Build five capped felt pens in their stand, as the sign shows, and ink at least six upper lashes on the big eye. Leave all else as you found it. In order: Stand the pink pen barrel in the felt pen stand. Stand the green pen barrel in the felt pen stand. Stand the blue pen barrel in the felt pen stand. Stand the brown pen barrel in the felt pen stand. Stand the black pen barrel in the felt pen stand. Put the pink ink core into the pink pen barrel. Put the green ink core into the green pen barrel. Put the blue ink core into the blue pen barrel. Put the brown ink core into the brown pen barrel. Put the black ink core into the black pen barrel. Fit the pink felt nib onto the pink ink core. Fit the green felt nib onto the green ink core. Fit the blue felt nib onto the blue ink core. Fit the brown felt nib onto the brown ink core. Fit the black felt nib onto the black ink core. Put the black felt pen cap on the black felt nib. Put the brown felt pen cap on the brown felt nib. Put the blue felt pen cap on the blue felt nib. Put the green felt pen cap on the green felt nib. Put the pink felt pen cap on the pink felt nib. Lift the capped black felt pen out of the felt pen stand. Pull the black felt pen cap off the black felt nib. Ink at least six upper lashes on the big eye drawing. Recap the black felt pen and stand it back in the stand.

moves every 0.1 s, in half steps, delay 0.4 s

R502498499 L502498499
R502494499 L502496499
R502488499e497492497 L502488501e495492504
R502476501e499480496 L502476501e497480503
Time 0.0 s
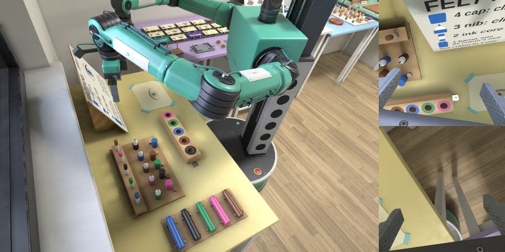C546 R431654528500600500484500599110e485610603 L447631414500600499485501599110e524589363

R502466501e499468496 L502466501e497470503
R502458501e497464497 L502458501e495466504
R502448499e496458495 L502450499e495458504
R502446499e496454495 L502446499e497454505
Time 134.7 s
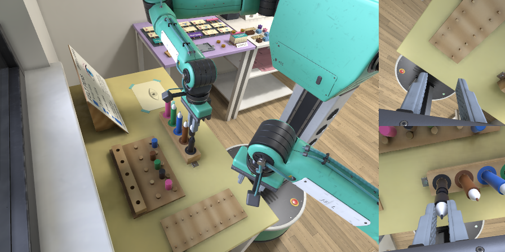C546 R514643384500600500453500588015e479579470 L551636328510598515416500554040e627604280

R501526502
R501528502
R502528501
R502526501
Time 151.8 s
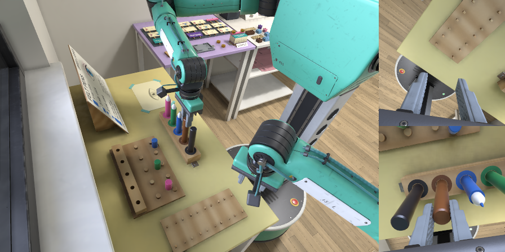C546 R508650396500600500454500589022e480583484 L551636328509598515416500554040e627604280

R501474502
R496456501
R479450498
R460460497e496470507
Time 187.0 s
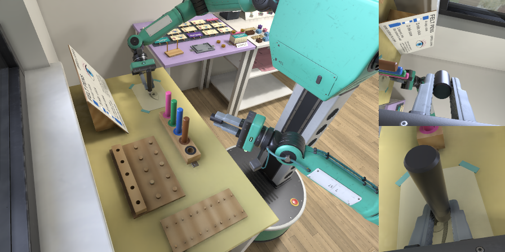C546 R466673471536564432412500453022e521599549 L528618373411500546500400500022e658639306

R497502497
R496502495
R494502495
R495502497
R495502497
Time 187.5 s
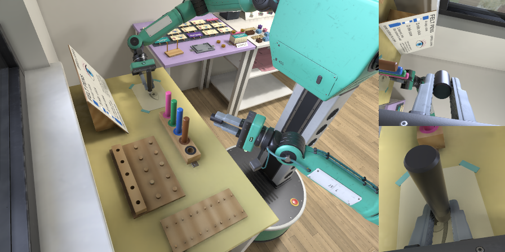C546 R466673471536564432412500453022e521599549 L528618373411500546500400500022e658639306

R494502495
R494502495
R496502495
R496502495
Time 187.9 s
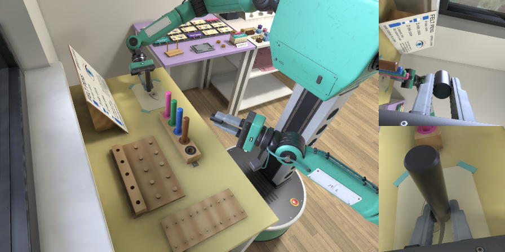C546 R465673471536564432412501453022e520600548 L528618373411500546500400500022e658639306

R494502495
R494502495
R497496497
R504490499
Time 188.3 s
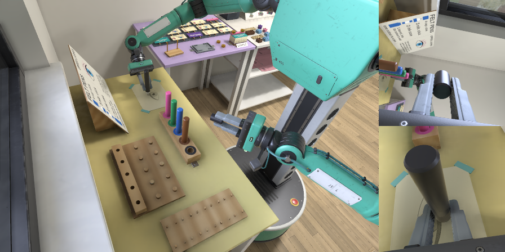C546 R464673470536564432412501453022e520601547 L528618373411500546500400500022e658639306

R521488500
R534492500
R527504500
R510510499
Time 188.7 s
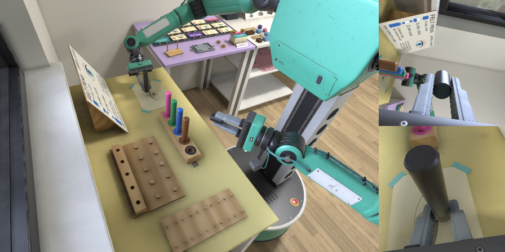C546 R462673469536564432412500453022e519602546 L528618373411500546499400500022e658639306

R501508498
R497502497
R494502495
R494502495
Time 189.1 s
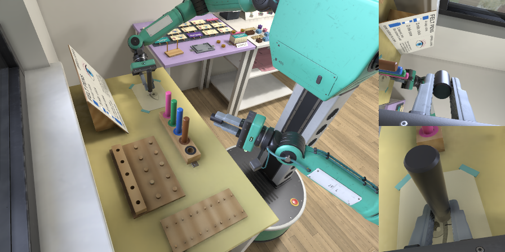C546 R467673469536564432411500453022e521599549 L529618373411500546500400500022e658639306

R495502497
R495502497
R494502495
R496502495
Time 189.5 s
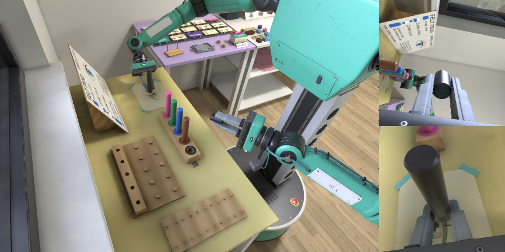C546 R466673469536564432412500453022e521600548 L528618373411500546500400500022e658639306

R496502495
R496502495
R496502495
R496502495
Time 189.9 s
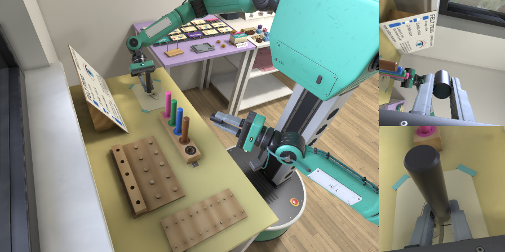C546 R465673468536564432412500453022e520601547 L528618373411500546500400500022e658639306

R497496497
R502490499
R521488500
R536492502
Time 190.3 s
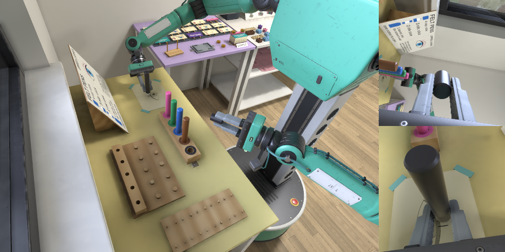C546 R464673468536564432412500453022e520602547 L528618373411500546500400500022e658639306

R530496502
hold
hold
hold
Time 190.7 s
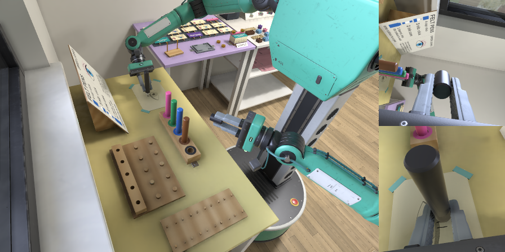C546 R465672467536564432412500453022e520601548 L528618373411500546499400500022e658639306

hold
hold
hold
hold
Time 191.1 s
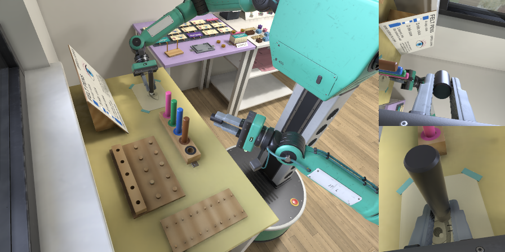C546 R468672468536564432411500453022e521599550 L528618373411500546499400500022e658639306

R502506499
R502510499
R499508498
R498502499
R495502497
R494502495
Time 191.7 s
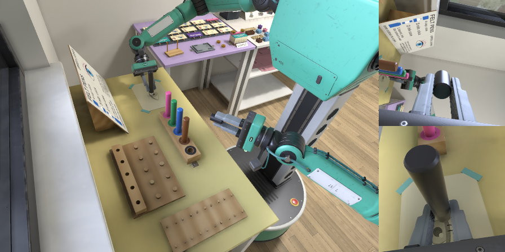C546 R468673468536564432412500453022e521599549 L528618373411500546500400500022e658639306

R494502495
R496502495
R496502495
R496502493
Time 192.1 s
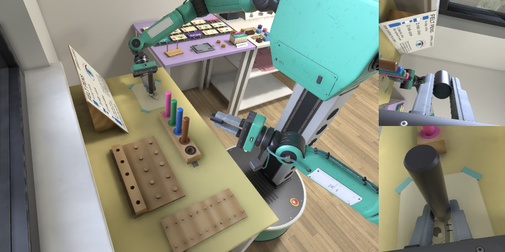C546 R468673467536564432412501453022e521601549 L529618373411500546500400500022e658639306

R496502493
R496502495e494502495
R496502495e494500495
R496502495
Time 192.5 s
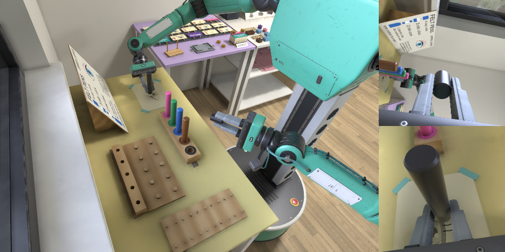C546 R467673467536564432412500453022e521601548 L528618373411500546500400500022e658639306

R497496497
R502490499
R519490501
R537494504
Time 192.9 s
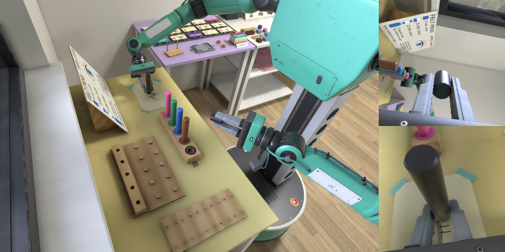C546 R466673466536564432412500453022e520602547 L528618373411500546500400500022e658639306

R530502504
R513508502
R499508498
R497502497
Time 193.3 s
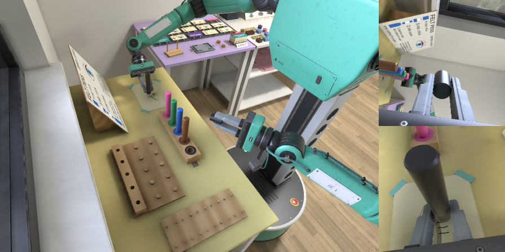C546 R466673466536564432412500453022e520600548 L528618373411500546499400500022e658639306

R496504495
R496504495
R494504493
R494504493
